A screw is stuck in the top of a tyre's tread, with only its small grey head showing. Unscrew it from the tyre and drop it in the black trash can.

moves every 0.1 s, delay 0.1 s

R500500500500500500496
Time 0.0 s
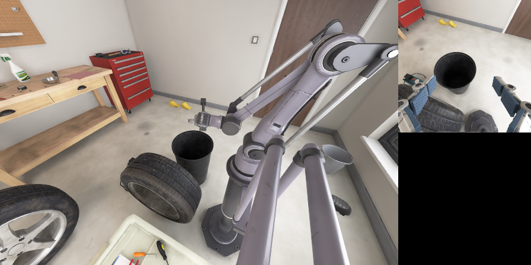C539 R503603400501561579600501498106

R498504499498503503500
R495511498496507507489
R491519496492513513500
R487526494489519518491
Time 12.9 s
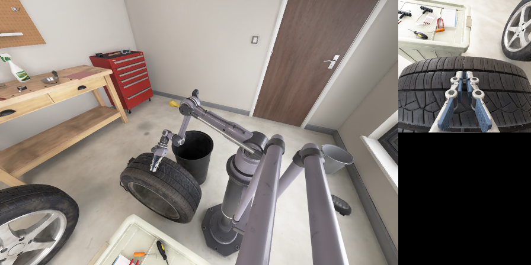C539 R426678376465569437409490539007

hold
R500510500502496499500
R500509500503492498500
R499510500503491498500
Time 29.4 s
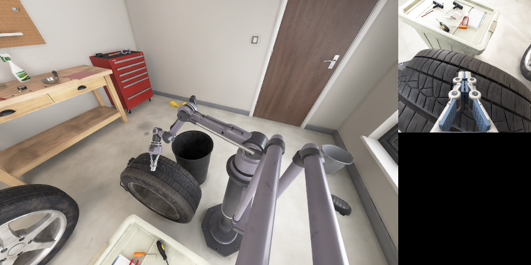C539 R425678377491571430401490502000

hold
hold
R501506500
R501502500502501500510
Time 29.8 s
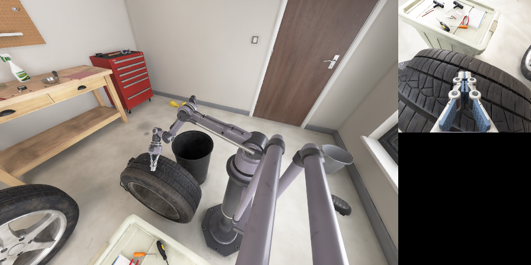C539 R425678377492572431400491502000

R501499500501504500508
R501498500500508500500
R501498500500512500500
R501498500499514500500
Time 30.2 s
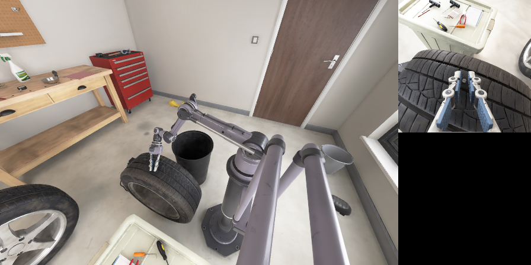C539 R426678377489572432401490506014

R501499500498516501500
R501499500498518501500
R501500500498518501500
R501500500499518501500
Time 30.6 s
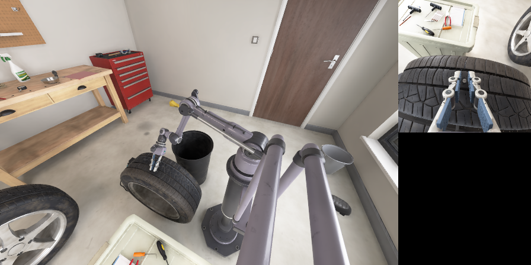C539 R426677376470571436406490532014

R500501500499516500500
R500502500499513500500
R500502500499508500500
R500503500
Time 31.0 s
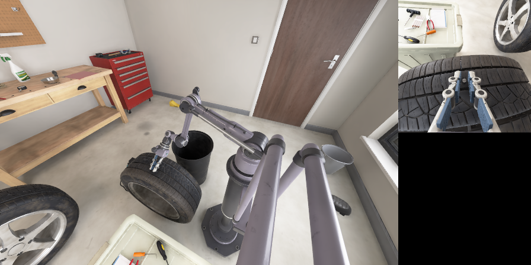C539 R426678377455569443417490554014

R500504500
R500503500
hold
hold
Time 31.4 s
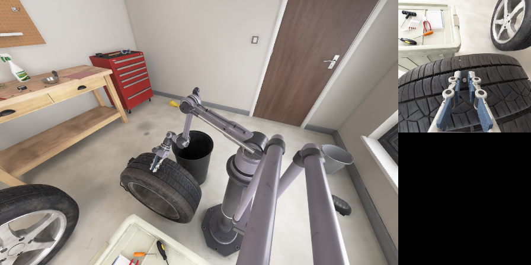C539 R426678377454569444418491557014

R500503500501499500486
hold
hold
hold
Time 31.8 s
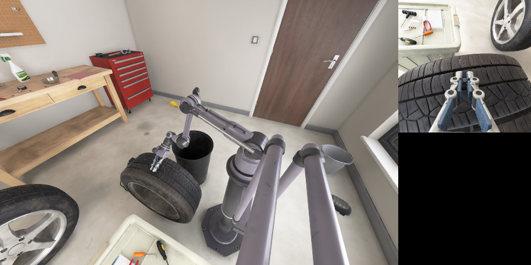C539 R426678377454569444418490556007

hold
hold
R498503497500500500500
hold
hold
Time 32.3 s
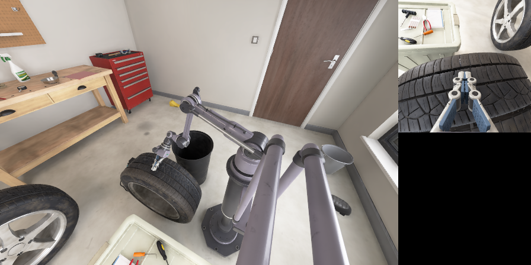C539 R427678377454569445418490556000

R498500497500499500510
R498498497500499500508
R498498497
R499500498
R499501499
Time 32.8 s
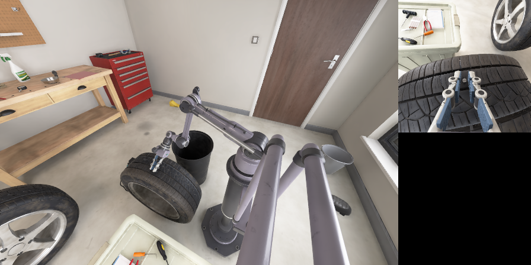C539 R426678376454569444418490556014

R500502500
R500502500
R500502500
hold
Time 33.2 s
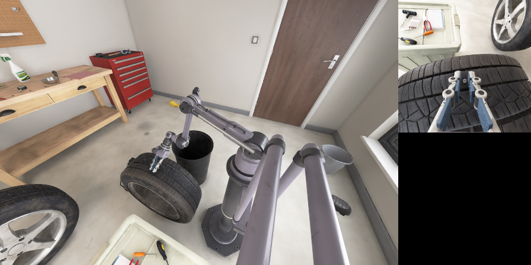C539 R426678376454569444418490556014

hold
R500503500
R499505500
R499507500
R499508500
R499509500
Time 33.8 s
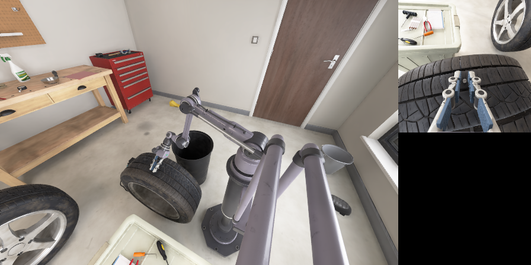C539 R426678376454568444418490556014

hold
R499510500
hold
hold
R499510500502500499493
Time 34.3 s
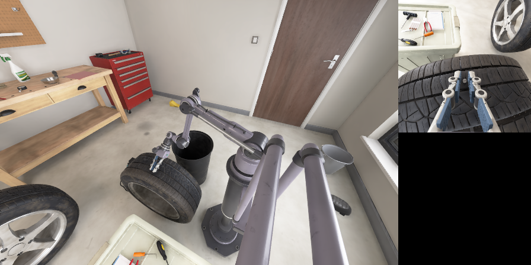C539 R426678376453568443418490556014

R499510500502500499493
R498510500502500498493
R498510500501500498495
hold
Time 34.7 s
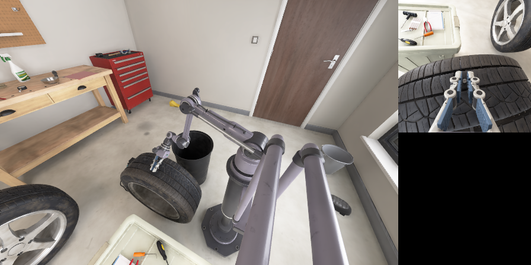C539 R426678376453568443418490556009

hold
hold
hold
R499510500503497499500
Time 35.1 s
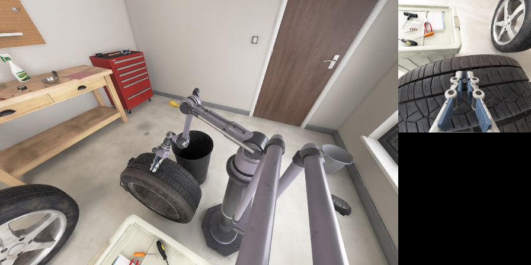C539 R426678376454568443417491556007

R499509500503494499500
R499510500503492498500
R499510500502491498500
R499510500502491498500
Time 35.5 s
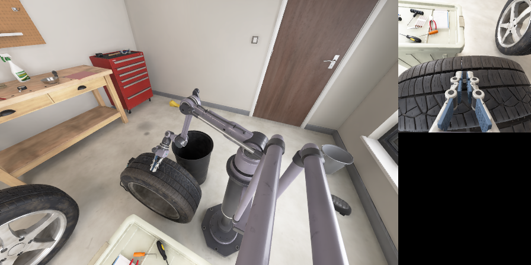C539 R426678376458568440414490549007

R499510500503492499500
R499510500503495499500
hold
hold
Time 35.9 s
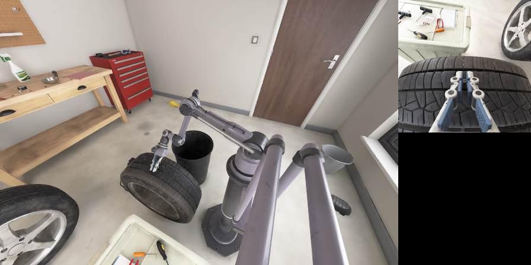C539 R426678376465569437409490540007

R499510500502496499500
R499510500503493499500
R499510499503491498500
R499510499503491498500
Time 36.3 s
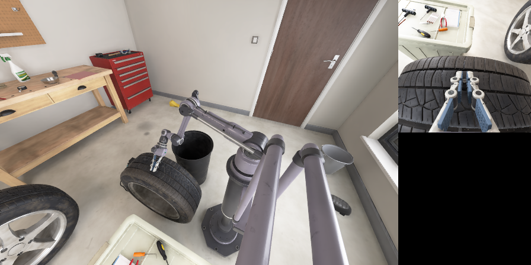C539 R426678377469569435406490533007

R499510499503492499500
R499510499503492499500
hold
hold
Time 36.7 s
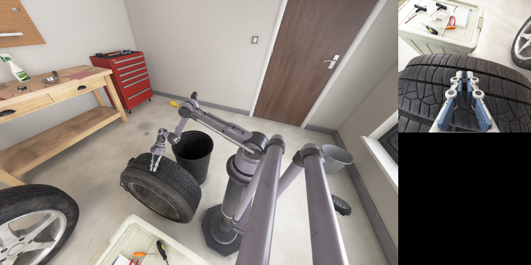C539 R426678377478571433403490522007

R499510499502497500500
R499510499502494499500
R499510499503493499500
R499510499503493499500
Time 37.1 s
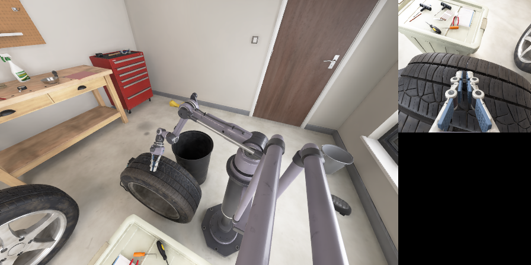C539 R425678377482571432402491516007

hold
R499510499502499500500
hold
hold
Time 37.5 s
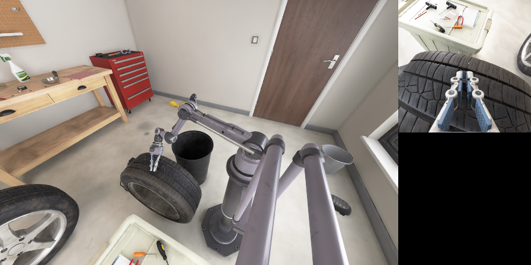C539 R425678377486571431401490511006

R499510499502497499500
R499510499503494499500
R500510499503493500500
R500510499503493500500
R501510499
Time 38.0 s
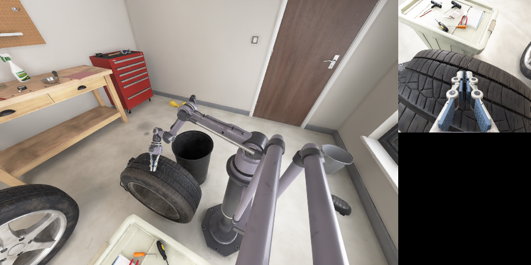C539 R425678377491572431401490503003

hold
hold
R501506499
R501502500501501499508
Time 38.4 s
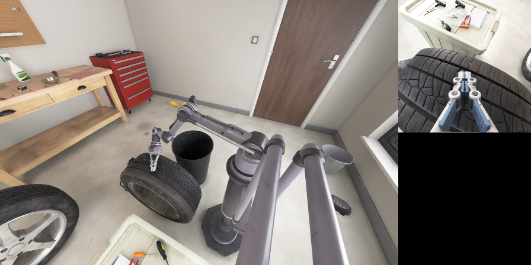C539 R425678377493572431400490500000

R501500500501504499500
R501497501500508500500
R501497500499512501500
R501498500499515501494
